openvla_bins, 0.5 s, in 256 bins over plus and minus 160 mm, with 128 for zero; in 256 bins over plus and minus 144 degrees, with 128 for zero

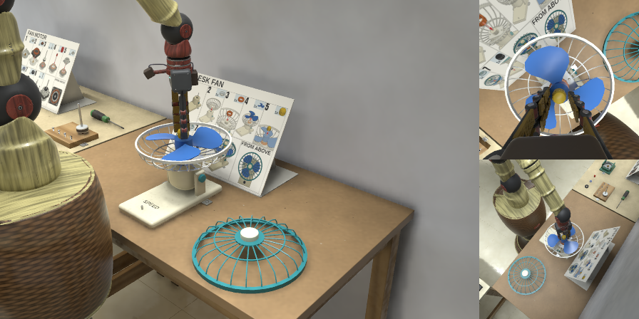R -159 -87 1440, 0 89 45, 21 44 -87, 41. Camera 779, 0 -89 -45

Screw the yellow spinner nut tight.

128 128 128 128 80 104 78
